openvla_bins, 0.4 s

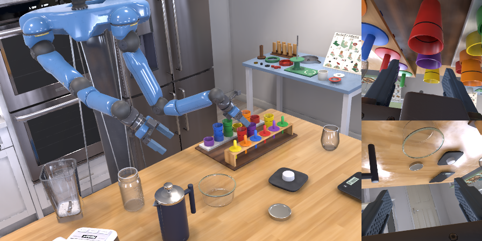R -58 89 1556, 80 58 14, 27 -56 79, 94. L 317 3 1970, 66 54 52, -37 -38 85, 68. Base. Camera 1049, -11 -89 -44

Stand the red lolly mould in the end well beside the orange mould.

128 128 128 128 128 128 255 129 136 132 128 128 129 185 128 128 128
